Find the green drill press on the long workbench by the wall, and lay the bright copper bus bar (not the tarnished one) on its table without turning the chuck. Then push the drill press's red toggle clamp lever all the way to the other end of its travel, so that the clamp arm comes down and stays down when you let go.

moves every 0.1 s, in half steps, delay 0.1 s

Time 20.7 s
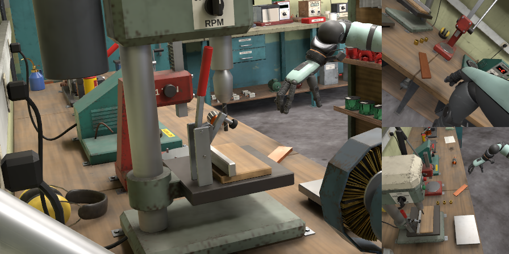C515 R576594632500600500405500469096t515488623i526605624m505606625r484606622l460602603e665557627

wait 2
Rr501490501l500498501
Rr504458494l505476507
Rr505437467l511447495
Rr504449447l512440467
Rr501477457l507461453
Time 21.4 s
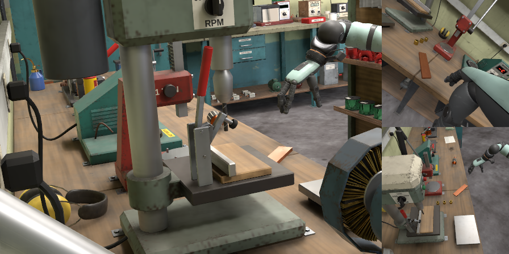C515 R576594632500600500405500469096t515488623i526605624m505606625r488563614l466575610e665557627

Rr500496479l502489465
Rr500499493l499501485
Rr500500495l500501494
R493502492499504502500t500503501i500497501m500496500
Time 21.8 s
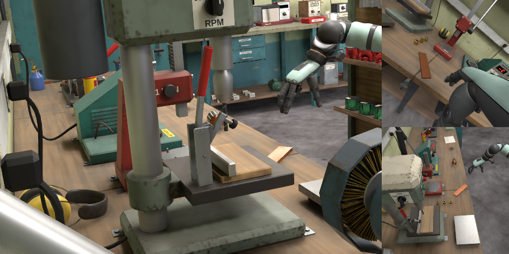C515 R576594632500600500405500469096t515488623i526605624m505606625r489539570l473537563e665557627

R483504477495512504500t500507501i499493501m500493500r500501498
R475506458492520507500t500510501i499490501m500490500
R465508448491526508500t500511501i499490500m500489500
R463508443491528511500t500510500i499490500m500489500
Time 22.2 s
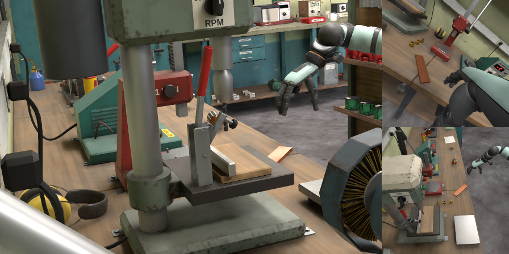C515 R572595627497600496403496477089t515495624i525598626m505599625r489540566l473537560e668558623

R465508444491530511500t500511500i499490500m500489500
R467506445491530511500t500511500i499490500m500489500
R465504444491530511500t500503500i500500499m500498500
R470506444493530512500i500501500m500499500
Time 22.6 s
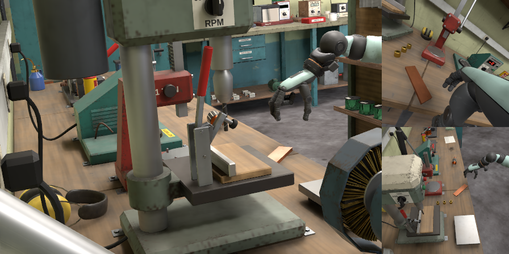C515 R564597615489599491401489500063t515508625i524585626m505585625r489540566l473537560e675561614

R472508443493530512500t500501500i500499500m500498500
R472506443496532511500t500504500i499495500m500495500
R473504446496534511500
R477506451499532511500t500505500
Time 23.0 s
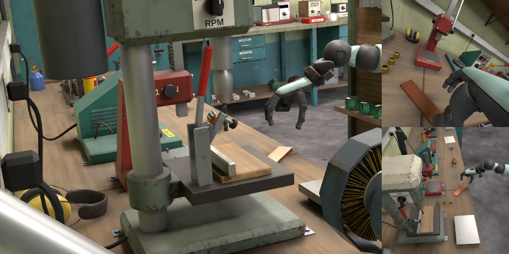C515 R557598603479597489404482523058t515510625i524583625m505582625r489540566l473537560e676561608

R483512461501530507500t501518497i499492499m500491498r500500497l500500498
R485512469501528507500t500501500i500499500m500500499r500499500l500501500
R490510481502522505500m500502500r500500501
R496506491501514503500l500500501
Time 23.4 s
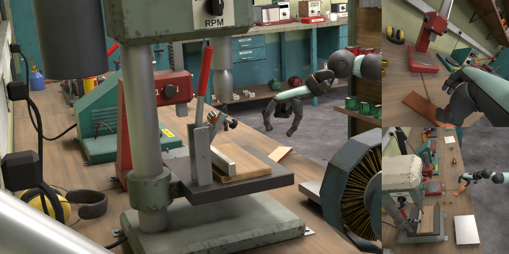C515 R552600594470595493414476544040t516522623i523577625m505576624r489540565l473537559e671560602

hold
R500502500
hold
hold
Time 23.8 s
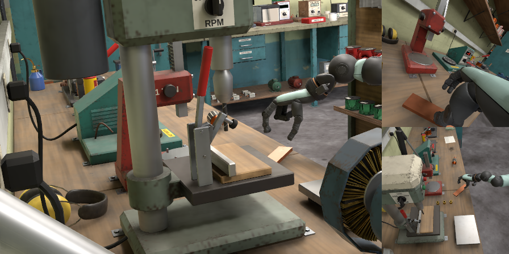C515 R552601593469595496417475549052t515514625i524580625m505580625r489540567l473538560e669559599

R496510500502500492500
R491522500504500481500
R487528499503500474500
R487532502502500471500
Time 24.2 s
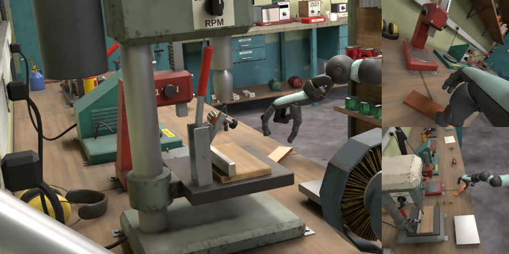C515 R551603593475597497415480549052t515513625i524580625m505580625r489540567l473538560e665558598

R488532500503500474500
R491530500503500479500
R496528500502500485500
R497528501502500492500
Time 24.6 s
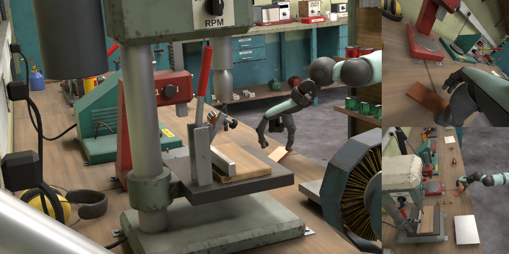C515 R549611593494600499413495549052t515513625i524580625m505580625r489540567l473538560e654553595

R498528499
R500526500
R500514500
hold
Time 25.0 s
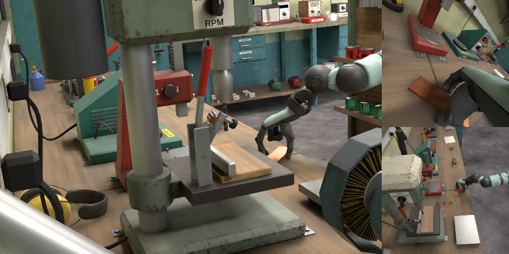C515 R549616593497600500413498549053t515513625i524580625m505580625r489540567l473538560e652552594

Rt500505500i500497500m500497500
R502506501500500500500t501509500i499493500m500493500
Rt501512500i499490500m500490500
Rt501513500i499489500m500489500
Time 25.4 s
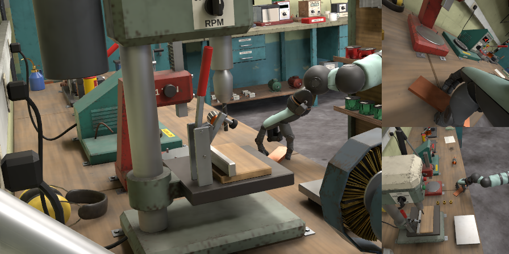C515 R549616593498600499413499549048t514513625i523576625m505576625r489540567l473538560e651552595

Rt501512500i499489500m500489500
Ri500501500m500502500
R504508500t502515497i500495498m500496498r500500498l500500499
Rt503529491i499489496m500490495r500500497l500500497
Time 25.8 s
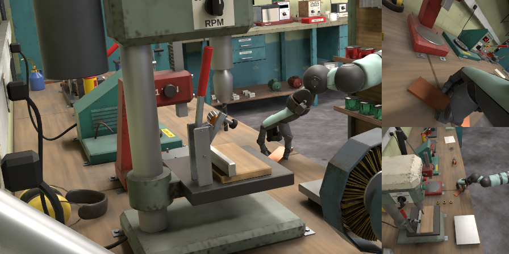C515 R548616593498600499413499549037t514518625i522569626m505569626r489540567l473538560e651551595

Rt504538486i498481494m500482493r500500497
Rt504536487r500500497
Rt504537487i498480494m500481493r500500497l500500498
Rm500482493r500500497l500500498
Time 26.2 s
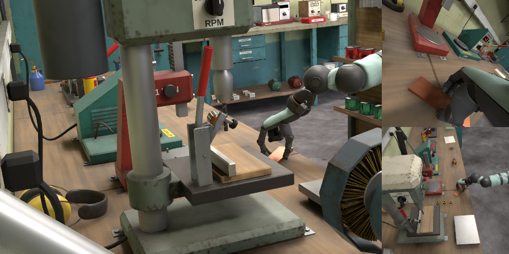C515 R549616592498600499413499549034t514521624i523570625m505570625r489540563l473538557e651552595

Rr500500497l500500498
Rr500501497l500500498
hold
R503496502r500501497l500501498
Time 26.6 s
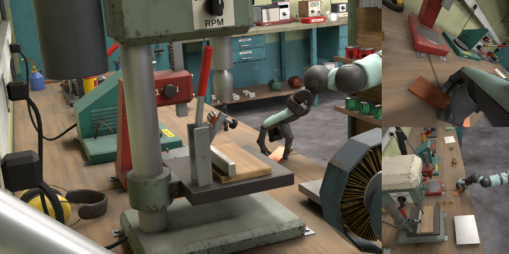C515 R549616592498600499413499549034t514521624i522569625m505569625r488541559l473538554e651552594

R503476504
R499456502499498502500
R494446499496490503500t505537486r500501499l500501499
R496444500495482502500
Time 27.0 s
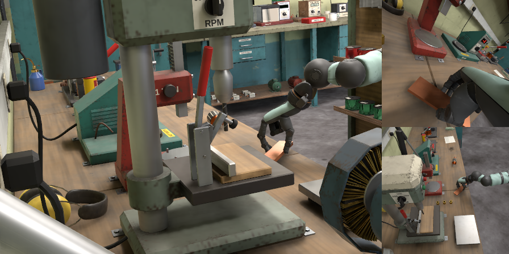C515 R549611593498600498412499548034t513521624i522569625m505570625r488541556l473539553e652552595

R497446501493476501500
R493446501490470501500r500501500l500501499
R494452499490468501500
R495454497492470502500
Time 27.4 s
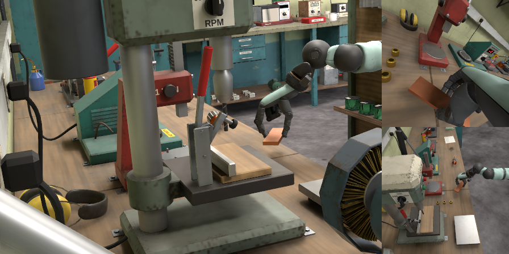C515 R548600593498600492404500529034t514521624i522569625m505570625r488543556l472540551e655554599

R495450493494468503500
R499450493497468501500
R500450491498470499500
R500450488500472500500
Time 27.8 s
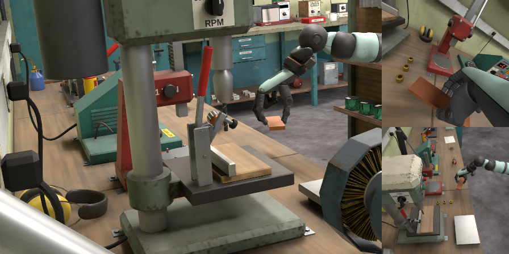C515 R548590591500599489400500506034t514521624i522569625m505570625r488543556l472540551e657555605

R501450489503474502500
R503452486503474502500
R503450483505474503500
R503450486507474504500
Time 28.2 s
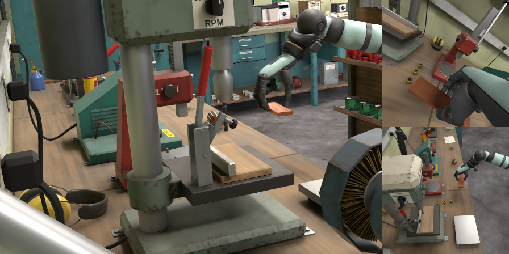C515 R549580588500600492401499485034t514521624i522569625m505570625r488543556l472540551e652553610

R504456484506476501500t506537487
R501464489504482500500
R499478493503488499500
R500492496
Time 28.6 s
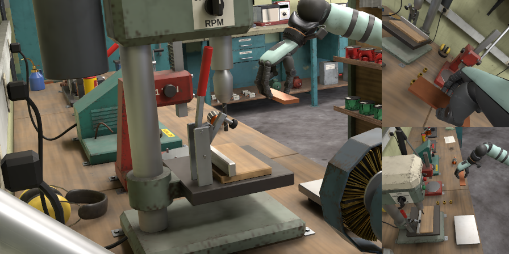C515 R550571586498600498405498470034t515521624i522569625m505570625r488543556l472540551e642548613

hold
hold
hold
hold
hold
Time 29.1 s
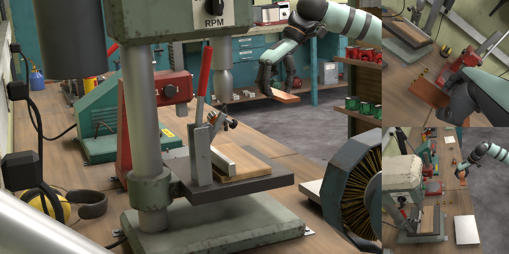C515 R551571586499600498405499469034t515521624i522570625m505570625r488543556l472540551e640546613

R497498498
hold
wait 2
B501501500
B504507500
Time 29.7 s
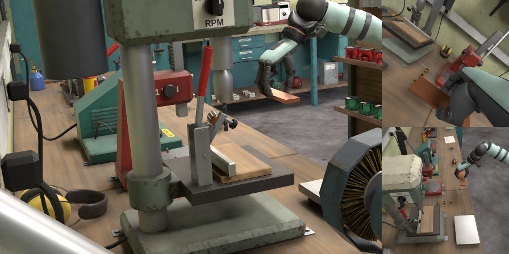C515 R550571586499600498405499469034t515521624i522570625m505570625r488543556l472540551e640546613

B509516500
B514527500
B519536500
B523544500
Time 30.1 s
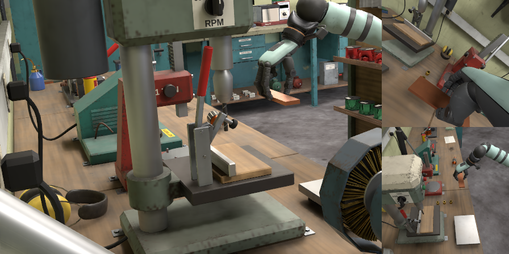C515 R549572579499600498405499469034t515521624i522569625m505570625r488543556l472540551e639546606

B527549500
B530554500
B531557500
B531557500
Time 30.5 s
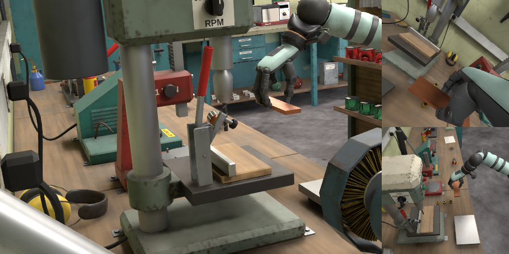C515 R545572555499600497405499469034t515521624i522569625m505570625r488543556l472540551e635546582

B530555500
B528552500
B526548500
B522541500
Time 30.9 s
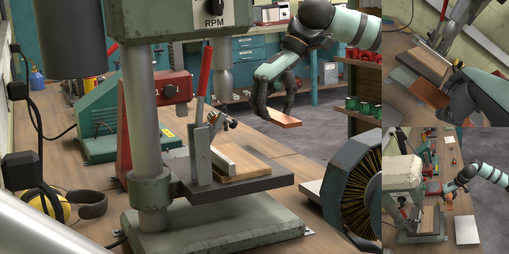C515 R540571527499600497405498469034t515521624i522570625m505570625r488543556l472540551e630546555

B518533500
B513524500
B508514500
hold
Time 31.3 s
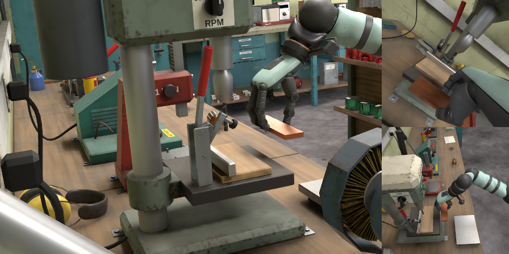C515 R536571510499600497405499469034t515521624i523570625m505570625r488543556l472540551e627546538

hold
hold
hold
hold
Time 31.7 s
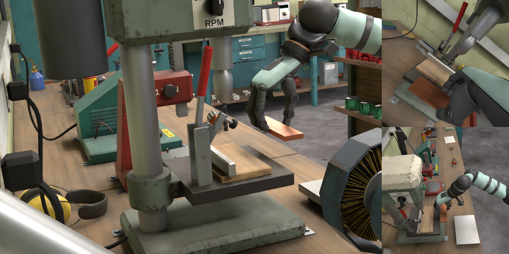C515 R536571509499600498405499469034t515521624i522570625m505569625r488543556l472540551e626546537

R474502492
R447510484
R434514479
R435516481499500502500t504537487
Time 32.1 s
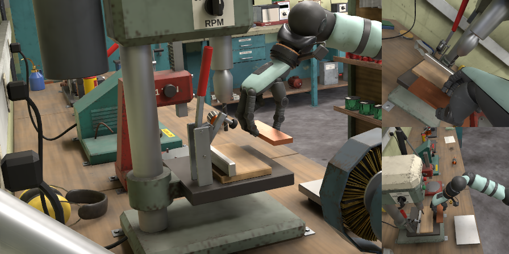C515 R529573507500600497405499469034t515521624i522570625m505569625r488543556l472540551e625546535

R442514485
R454512488
R468512491
R481512494499500502500
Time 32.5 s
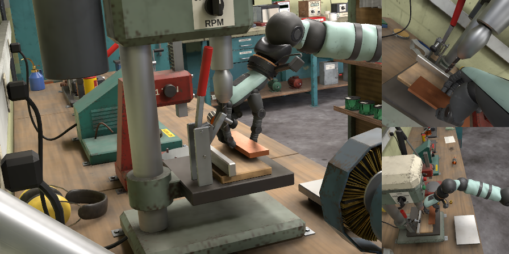C515 R518577504500600497405499469034t514521624i522569625m505569625r488543556l472540551e620542531

R490504497489500499500
R496496500480500498500
R500496500472500496500
R505498496466498495500
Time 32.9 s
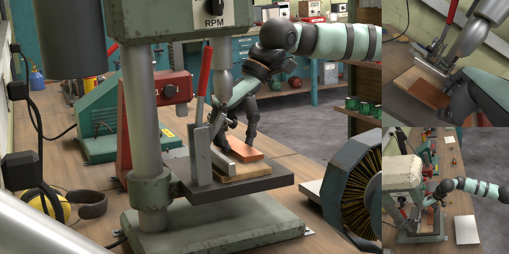C515 R516579503501599487405497469034t514521624i522569625m505570625r488543556l472540551e618540533

R503496495462498494500
R504498493463498493500i499486496m500480492
R505498491464498494500
R503498490466498495500
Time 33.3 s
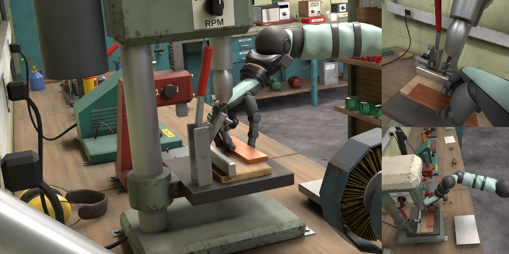C515 R517578501505592461405492469032t514522624i522565625m505570625r488543556l472540551e614537540

R504498493472498493500
R501500494480498495500t504528492i499490497m500484494
R500500496489498499500t501508498i500502500m500493498
Rt498496500i501511503m500497499
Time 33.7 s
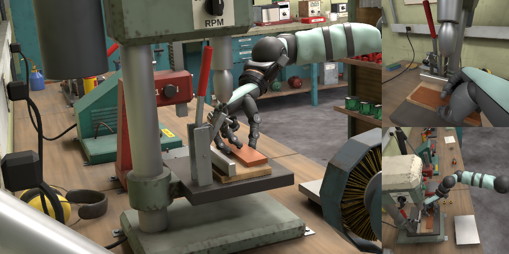C515 R518578498509583445405490469024t515525624i521554621m505574626r488543556l472540551e612534544

Rt498496500i501510503m500497499
Rt499496500i501506501m500498499
Ri500504500m500499499
Rt500496500i500504500m500502499
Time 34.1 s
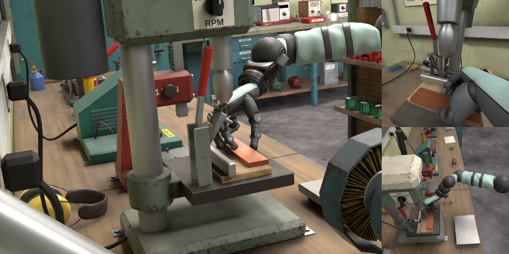C515 R518578498509582444405489469035t514520624i522566624m505573626r488543556l472540551e611533544

Rt500494500i501508501m500505500r500499503l500499502
Rt501494500i501510501m500508500r500499505l501498505
Rt501497500m500505500r500499505l501498506
Rm500501499r500499505l500499505
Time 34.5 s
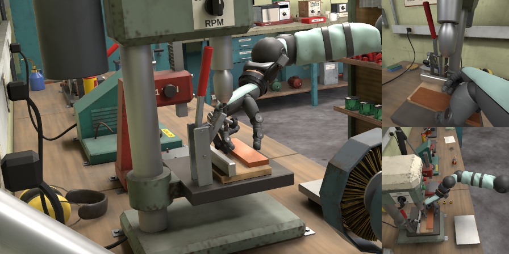C515 R518578498509582444405490469048t514515624i523575625m505579626r488542560l473538554e612533544

Rm500498500r500499505l500500504
R499500502499500502500t500501500i500501500r500498504l500500502
R499496506500500509500
R500494512499502518500
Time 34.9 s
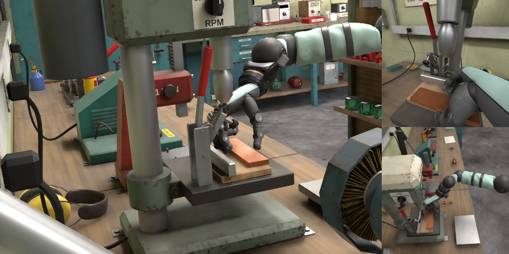C515 R518578498508582444406488469049t515515624i523578625m505578625r489540565l473538559e612533544

R500492516498502529500
R500490521498502536500
R503490515498504536500
R506492506496504535500
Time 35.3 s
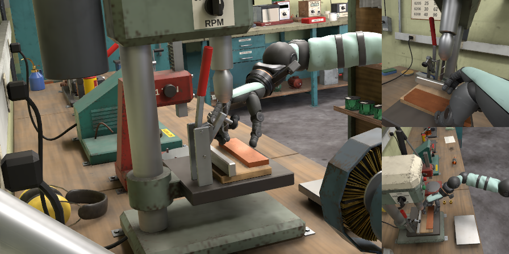C515 R517575502489582443410467471048t515515624i523578625m505578625r489540566l473538559e619540545

R506494501497502530500
R502496501499502522500
R490498497499502513500
R480500491
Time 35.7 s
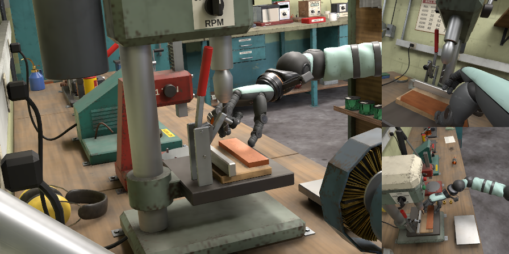C515 R517574502472577443418450473048t515515624i523578625m505578625r489540566l473538559e628547543

R472500489
R470504488
R475504488t500503501
R476502489
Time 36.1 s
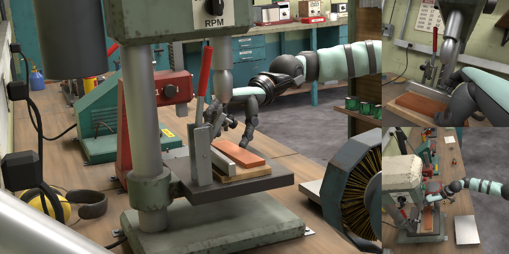C515 R511574500471577443418449473050t515513624i523578625m505578625r489540566l473538559e624544543

R476502489
R476500489t500504500
R485502494
Rt498506499
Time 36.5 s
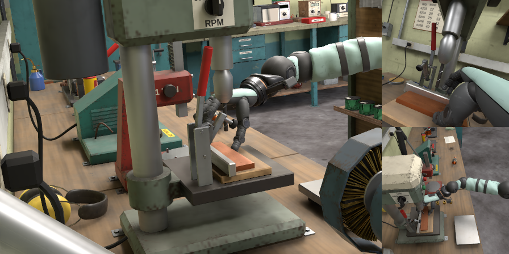C515 R507575498471577443418449473051t517512625i523578625m505578625r489540566l473538559e619541542

Rt497507499
Rt497507499
R499498502t496504500i500503500m500503500
R510490510503502504500t496502500i500504500m500504500
R527484522506504506500
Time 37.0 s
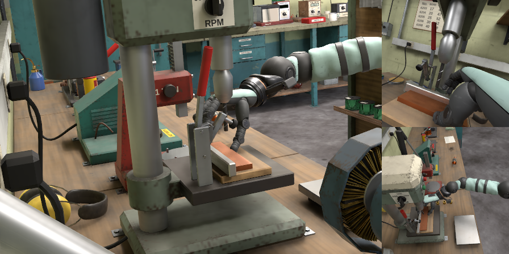C515 R507575498471577443418449473051t516513624i523579625m505579625r489540566l473538559e619540542

R541480530513508510500t499500500
R546476533521510512500t501497500
R550472526526512515500t502497500
R548472516529514518500
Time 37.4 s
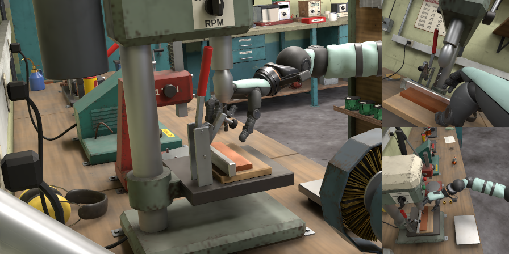C515 R515570505463580452420447472053t513514625i524582625m505582625r489540566l473538559e631549541

R546476501529512518500
R541478489529510518500t500499500
R537478479531508518500
R536480470531506518500
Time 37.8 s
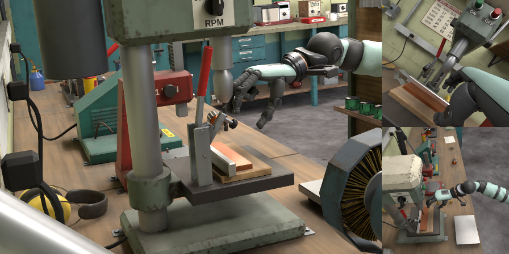C515 R524565507448582474425442467055t515512625i524582625m505582625r489540566l473538559e647557536

R528476463531506518500
R523476455532506516500
R514472451533506514500
R509470448533504514500
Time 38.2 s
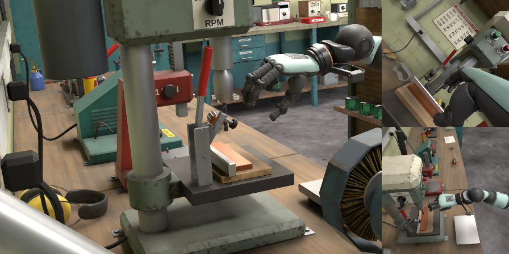C515 R530560500438578496431443457056t515511625i524582625m505582625r489540566l473538559e656560530

R499468444534504512500
R493468443535504511500
R487468442536504509500
R483470445536504509500
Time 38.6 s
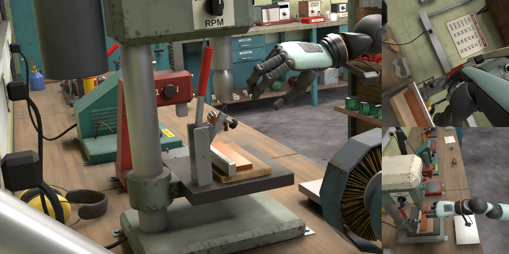C515 R530552488431570517434449444056t515511625i524582625m505582625r489540566l473538559e655559522

R479470444535506508500
R477470448536506506500
R476470450536508505500
R474470453536508505500
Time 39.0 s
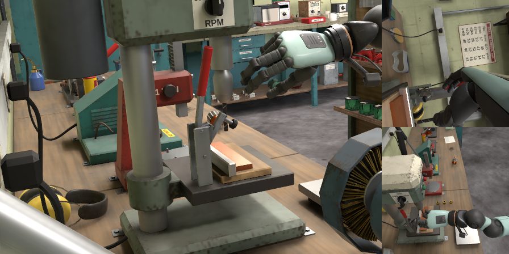C515 R526545477428559537435462435056t515511625i524582625m505582625r489540566l473538559e646554510

R471472458535510504500
R467474465535510504500
R462478474536510502500
R459484484534512501500
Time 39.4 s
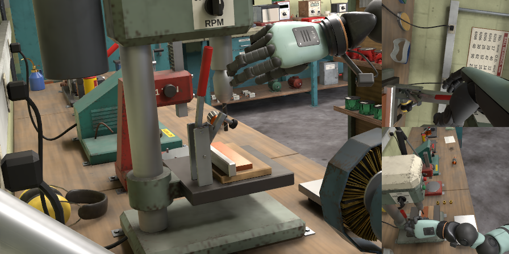C515 R519539468430544556431478431056t515511625i524582625m505582625r489540566l473538559e637544495

R454488497534512501500
R452490507534512501500
R459494516528512504500
R470498520521512507500
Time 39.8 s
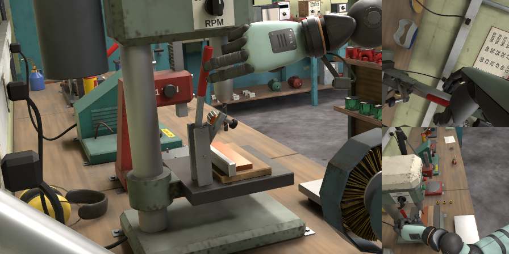C515 R510535468436526572425495435056t515511625i524582625m505582625r489540566l473538559e628532486

R483504527517514510500
R488502525514516512500
R493500521511514513500
R495500518510512510500
